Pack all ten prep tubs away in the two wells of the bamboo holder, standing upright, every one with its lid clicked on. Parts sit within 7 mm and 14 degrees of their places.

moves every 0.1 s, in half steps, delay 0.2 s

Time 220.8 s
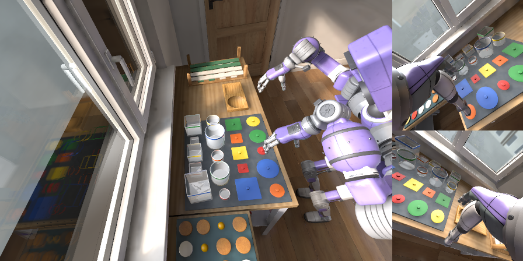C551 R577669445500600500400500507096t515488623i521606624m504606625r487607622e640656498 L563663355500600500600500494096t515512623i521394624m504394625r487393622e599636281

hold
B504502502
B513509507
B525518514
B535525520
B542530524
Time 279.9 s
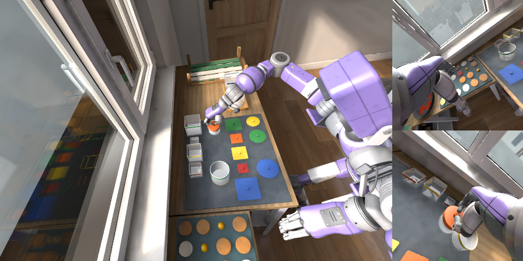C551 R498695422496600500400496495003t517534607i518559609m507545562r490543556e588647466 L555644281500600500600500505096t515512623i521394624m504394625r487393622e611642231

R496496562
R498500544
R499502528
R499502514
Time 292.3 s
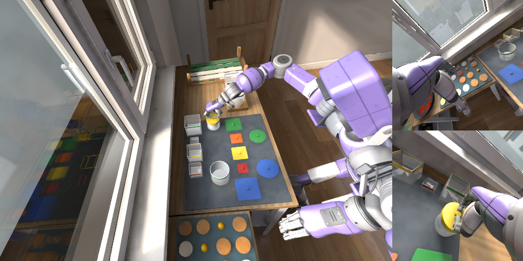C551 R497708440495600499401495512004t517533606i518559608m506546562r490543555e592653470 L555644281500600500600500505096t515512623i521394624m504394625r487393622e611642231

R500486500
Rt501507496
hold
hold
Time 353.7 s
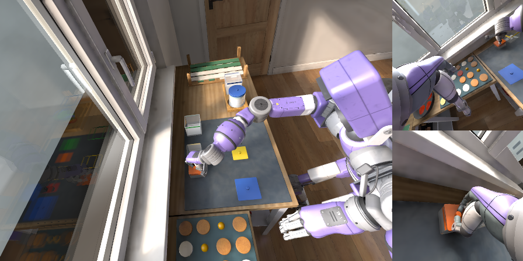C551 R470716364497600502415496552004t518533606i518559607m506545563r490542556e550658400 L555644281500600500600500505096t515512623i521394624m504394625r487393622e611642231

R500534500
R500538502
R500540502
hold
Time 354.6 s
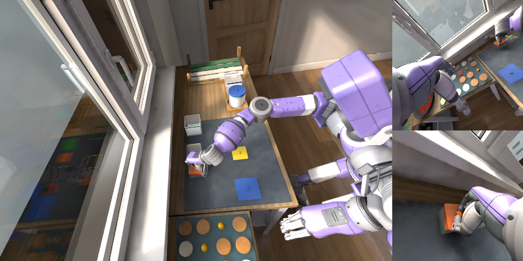C551 R470716364496600501415496552004t517534605i518560607m506545563r490542556e550658400 L555644280500600500600500505096t515512623i521394624m504394625r487393622e611642231

R498492502
hold
R500494500
Rm500499503r500499503
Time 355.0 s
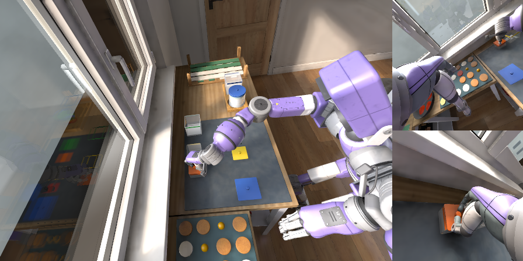C551 R470715364497600502415497552007t518532605i518562607m506545563r490542556e550657400 L555644281500600500600500505096t515512623i521394624m504394625r487393622e611642231

Rt500499501i500501501m500500506r500499505
Rm500500506r500499505
Rt500502501i500498501m500500508r500499507
Rt500504501i500496501
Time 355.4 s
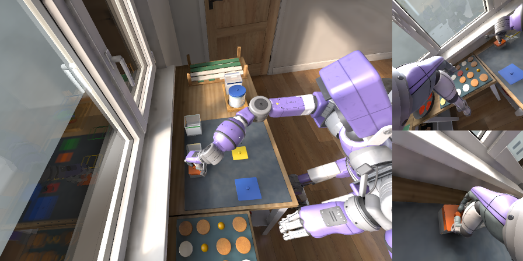C551 R470715364497600502415497552007t518531605i518563607m506544567r490541560e550657400 L555644281500600500600500505096t515512623i521394624m504394625r487393622e611642231

Ri500495500
Ri500495500
Rt500500499i500498499
R500502500t501502498i501497497m500500498r500500498
Rm500500497r500500497
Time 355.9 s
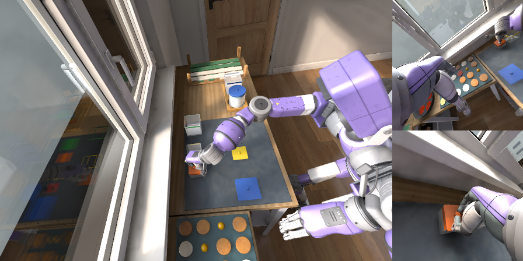C551 R470715364497600502415497552003t517533607i518560609m506544574r490540566e550657400 L555644281500600500600500505096t515512623i521394624m504394625r487393622e611642231

R500500500t501504498i501496498m500500497
R500494500t500504499m500500497r500500497
R500486500m500500497
R500480500m500500497r500501498
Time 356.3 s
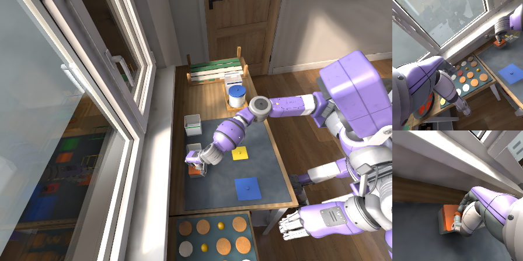C551 R470715364497600502415497552003t518533606i519559608m506544570r490540563e550657400 L555644281500600500600500505096t515512623i521394624m504394625r487393622e611642231

R500478500t500505498i500495498m500500497r500501498
R500476498
R500480498t500507497i501494497m500500497r500501497
R500486500
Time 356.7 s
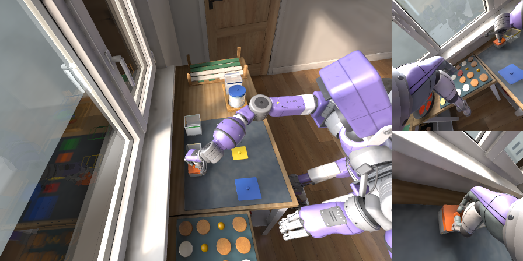C551 R470710364497600502415497552003t517533606i518559608m506544566r490541560e550655401 L555644281500600500600500505096t515512623i521394624m504394625r487393622e611642231

hold
Ri501493497m500501498r499501498
hold
hold
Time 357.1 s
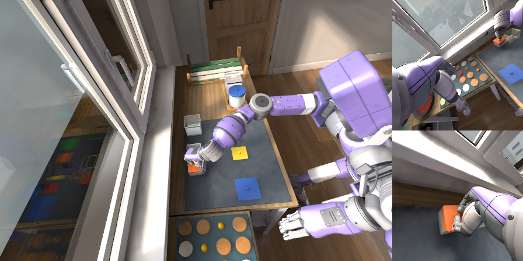C551 R470708364497600502415497552003t517534607i518559608m506544564r490543557e550654401 L555644281500600500600500505096t515512623i521394624m504394625r487393622e611642231

hold
R500496500
R500492500
R500482502
R501472506
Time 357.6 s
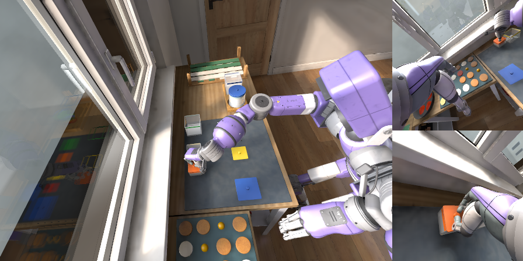C551 R470708364497600502415497552003t517534607i518559609m506545563r489543556e550654401 L555644281500600500600500505096t515512623i521394624m504394625r487393622e611642231

R499458514
R498448522500502500500
R497444536
R497448548500502500500
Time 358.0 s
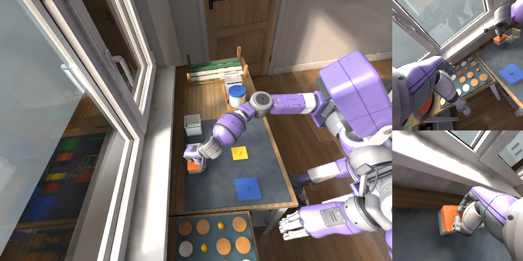C551 R470701366497600502415497552003t517534607i518559609m506545563r489543556e550649403 L555644281500600500600500505096t515512623i521394624m504394625r487393622e611642231

R496460562500504500500
R498478567
R496494564500504500500
R497504557
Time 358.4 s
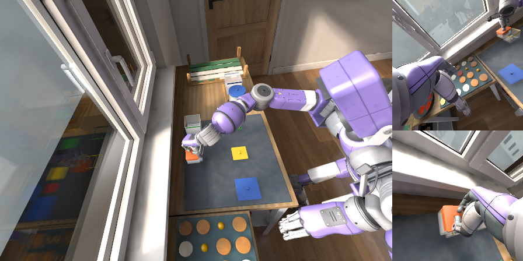C551 R470692377497600502416497554003t517534607i518559609m506545563r489543556e552645411 L555644281500600500600500505096t515512623i521394624m504394625r487393622e611642231

R498510540
R499510528
R497508514
R499504506500502500500
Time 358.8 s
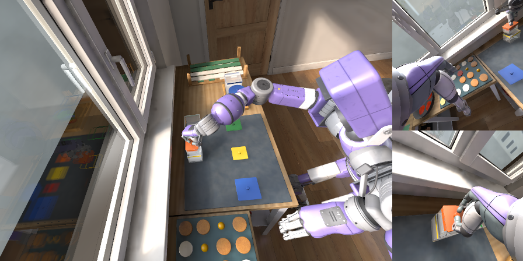C551 R469693387497600502417497555003t517534607i518559609m506545563r489543556e553646418 L555644281500600500600500505096t515512623i521394624m504394625r487393622e611642231

R500502500
hold
hold
hold
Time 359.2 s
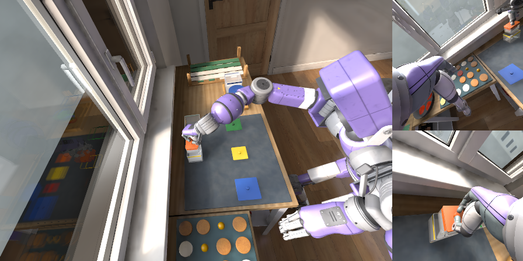C551 R469694389497600502417497556003t517534607i518559609m506545563r489543556e553646418 L555644281500600500600500505096t515512623i521394624m504394625r487393622e611642231

hold
hold
R500504500500498500500t501507496
R502510500
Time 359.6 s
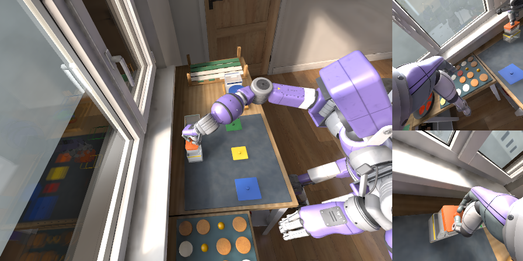C551 R469694389497600502417497556003t517534607i518559609m506545563r489543556e553646418 L555644281500600500600500505096t515512623i521394624m504394625r487393622e611642231

R502512500
R502512500
R500516500
R500520500
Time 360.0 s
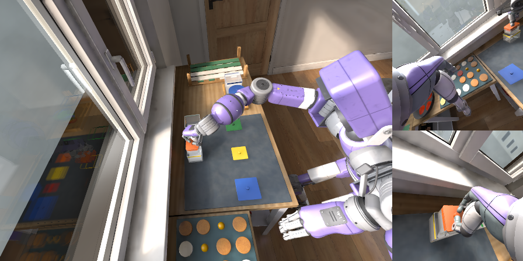C551 R469696389497600502417496555003t517534607i518559609m506545563r489543556e553647419 L555644281500600500600500505096t515512623i521394624m504394625r487393622e611642231

R500526500
R500532500
R500538502
R500544502
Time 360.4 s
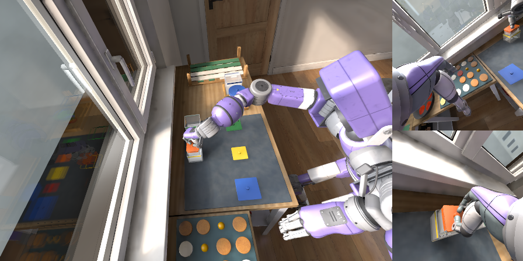C551 R469701389497600502417497555003t517534607i518559609m506545563r489543556e553649419 L555644281500600500600500505096t515512623i521394624m504394625r487393622e611642231

R500542500
R500540498
R500530500
R500520500
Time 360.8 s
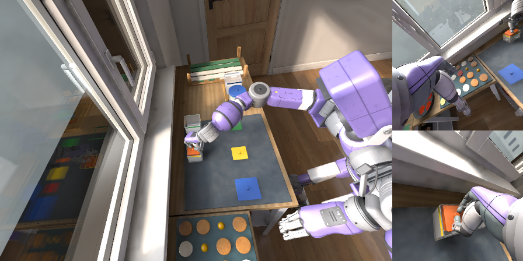C551 R469711389497600502417497555003t517534607i518559609m506545563r489543556e552654419 L555644281500600500600500505096t515512623i521394624m504394625r487393622e611642231

R500510500
hold
hold
Rt501506497i501495497
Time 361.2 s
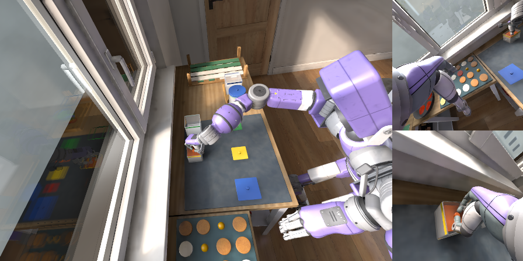C551 R469713389497600502417497555003t517533606i518559608m506545563r489543556e552656419 L555644281500600500600500505096t515512623i521394624m504394625r487393622e611642231

R500500500t500502499i500498499
Rt500499500i500501500
R500498500t500498500
R504492501t500497500i500502500
R512484500t500496501i500503500
R529478499500498500500i500503500
R549478499t500499500i499503500m500499505r500498504
R575484500t500501499m500499506r501497506e522472555
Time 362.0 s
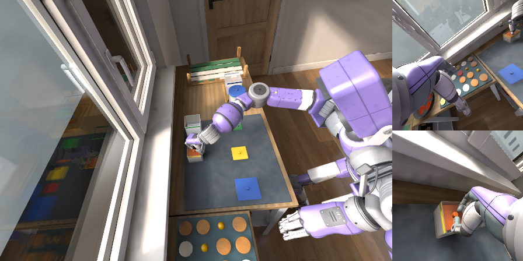C551 R472710389497600502416496554009t517530607i518562608m506545563r489543556e553653422 L555644280500600500600500505096t515512623i521394624m504394625r487393622e611642231

R598492500m500500506r501498507e527474562
R614504499m500500506r500499505e530486565
R624514499i500500499m500500505r500500504e531492563
R628520500500498498500m500500502e528496554
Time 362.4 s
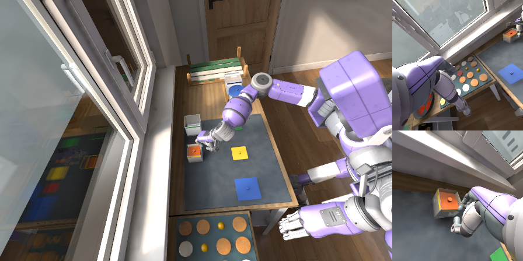C551 R491709388496600502416496554008t517531606i517564608m506544570r490540563e558649434 L555644281500600500600500505096t515512623i521394624m504394625r487393622e611642231

R626524499m500500502e524502543
R616524500e520506534
R604526499e512508521
R580522499
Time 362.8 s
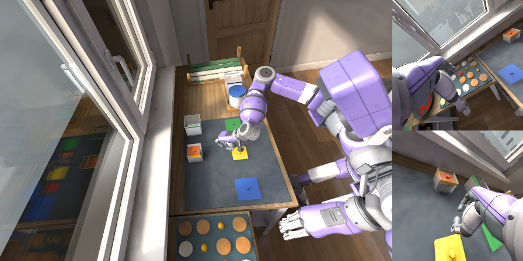C551 R517713388496600502415496553008t517531606i518564608m506544574r490540566e564649444 L555644281500600500600500505096t515512623i521394624m504394625r487393622e611642231

R557520499
R531514500
R514510499
R504504499
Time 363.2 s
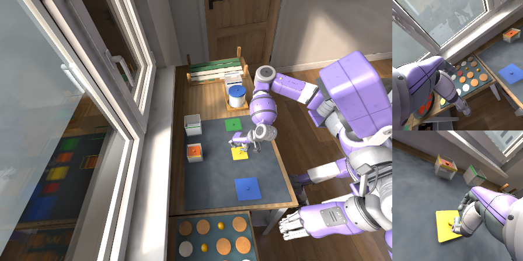C551 R529717388497600502416496553008t517531606i518564608m506544574r490540566e565651446 L555644281500600500600500505096t515512623i521394624m504394625r487393622e611642231

hold
hold
R500510500t500498500i500501500
R500520500
R500528500
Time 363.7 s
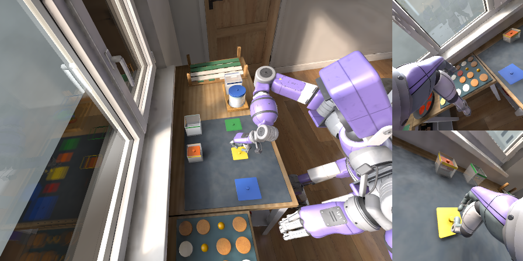C551 R530718388497600502416496553009t517530606i518564608m506544574r490540566e565652446 L555644281500600500600500505096t515512623i521394624m504394625r487393622e610642231

R500528500
R500528500
R500524500
R500518500
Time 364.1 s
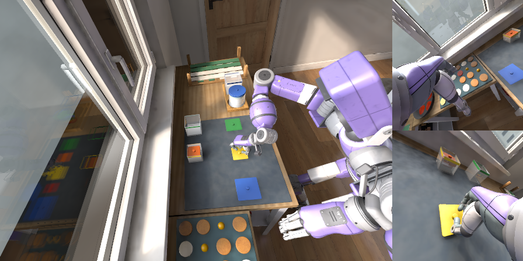C551 R530724388497600502415497553010t517529606i518565608m506544574r490540566e564655445 L555644281500600500600500505096t515512623i521394624m504394625r487393622e610642231

R500510500
R500504500
hold
Rt500500501
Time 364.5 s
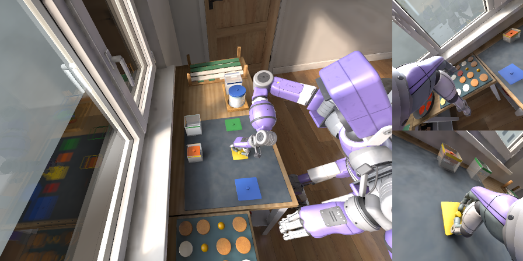C551 R530726388497600502415497553010t517529606i518565608m506544574r490540566e563656445 L555644281500600500600500505096t515512623i521394624m504394625r487393622e610642231

hold
Rt500502501i500497500
Rt500505500i500495500
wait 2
Ri500501500
Rt500499499i500498499
Rt501501499i501495498m500500498r500500498
Rt501503498i501493497m500500497r500500497
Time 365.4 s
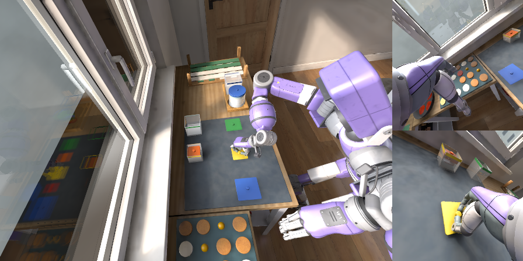C551 R530726388497600502416497553005t517533606i518561607m506544574r490540566e563656445 L555644281500600500600500505096t515512623i521394624m504394625r487393622e611642231

Ri501495498m500500497
Rt500505498i501494498m500500497r500500497
R498498500m500500497r500500497
R492490500m500500497
R484482501m500500497r500500497
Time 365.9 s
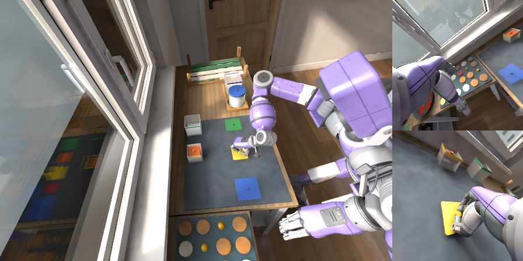C551 R530726388497600502415497553003t518533605i518560607m507544570r490540562e563656445 L555644281500600500600500505096t515512623i521394624m504394625r487393622e611642231

R465472500
R443462499m500500497r500501497
R418454501
R400450501m500500497e490472478
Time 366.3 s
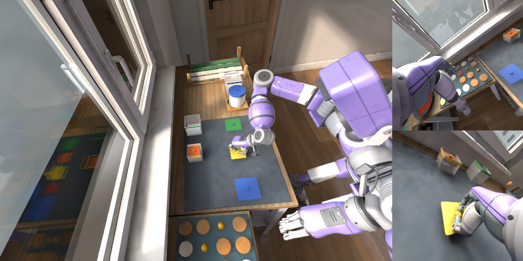C551 R525722388497600502416497553003t518533606i518560608m507544567r490540558e563653444 L555644281500600500600500505096t515512623i521394624m504394625r487393622e611642231

R390450500m500501498r500501499e487474473
R384450500e482480464
R382456500e478488457
R384458500500498502500
